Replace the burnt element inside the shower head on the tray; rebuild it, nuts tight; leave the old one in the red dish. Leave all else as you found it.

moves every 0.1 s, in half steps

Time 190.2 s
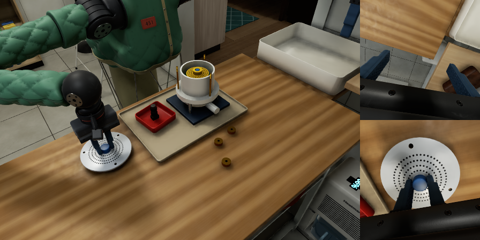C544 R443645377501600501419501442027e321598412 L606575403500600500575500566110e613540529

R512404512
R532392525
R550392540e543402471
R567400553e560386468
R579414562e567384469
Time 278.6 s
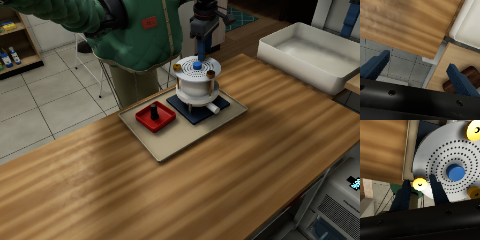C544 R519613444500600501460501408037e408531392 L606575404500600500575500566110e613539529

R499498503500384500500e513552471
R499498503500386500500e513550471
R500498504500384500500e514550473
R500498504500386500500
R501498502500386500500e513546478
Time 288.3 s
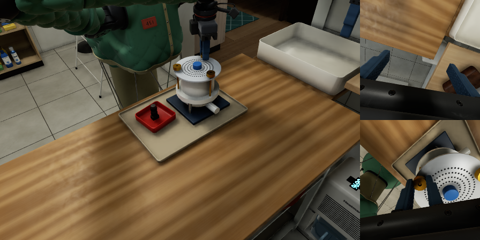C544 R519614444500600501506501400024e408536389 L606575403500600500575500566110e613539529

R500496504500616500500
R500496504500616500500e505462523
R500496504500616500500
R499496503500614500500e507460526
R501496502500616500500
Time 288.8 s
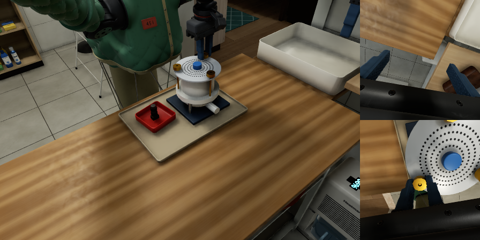C544 R519614444501600501416501445024e407524397 L606575404500600500575500566110e613539529

R501496502500616500500e510456532
R501496502500614500500
R501494502500616500500e515450540
R499494503500614500500
R499494503500586500500e515462533
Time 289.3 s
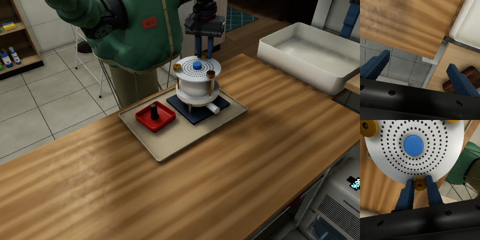C544 R519614444501600501410501543024e408509409 L606575403500600500575500566110e613539529

R499494503500542500500
hold
hold
R499494503498502501526
hold
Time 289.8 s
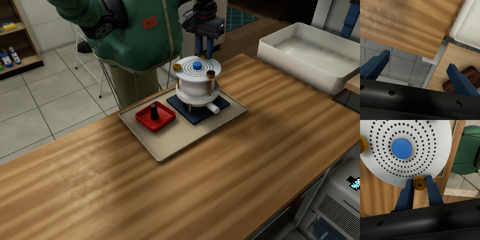C544 R519614445501600500419500558025e409507411 L607575403500600500575500566110e613539529

hold
hold
hold
hold
hold
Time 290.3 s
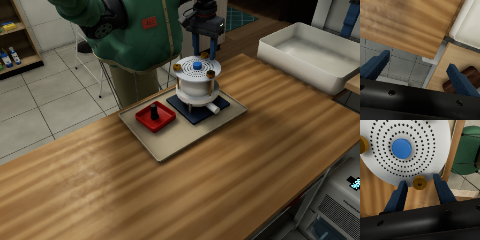C544 R519613445501600500419501559051e409506412 L606575404500600500575500566110e613539529

R501486502e503520482
R499466503e492532472
R491440508e478524478
R480418514e465502500
R467404522e453490515
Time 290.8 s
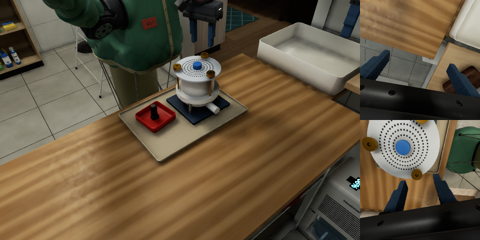C544 R517600446501600500419501559051e402509410 L606575403500600500575500566110e613539529

R456400531e445488521
R452408533e445490521
R454424532e454494516
R463450524
R475476517
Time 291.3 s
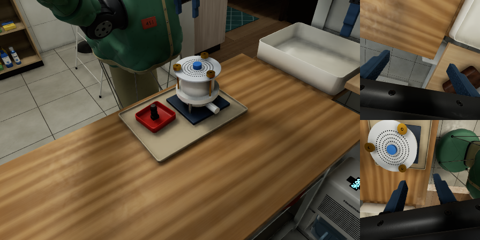C544 R506581453501600500419501559051e387506416 L606575404500600500575500566110e613539529

R487492513
R495496508
hold
hold
hold
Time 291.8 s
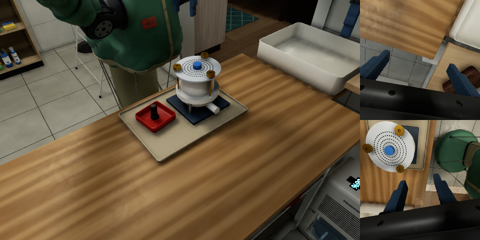C544 R504581454501600500419501559051e385506417 L606575403500600500575500566110e613540529

hold
hold
hold
hold
hold
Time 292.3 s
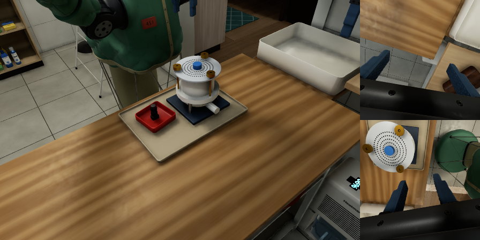C544 R504581454501600500419501559051e385506417 L606575403500600500575500566110e613539529

done
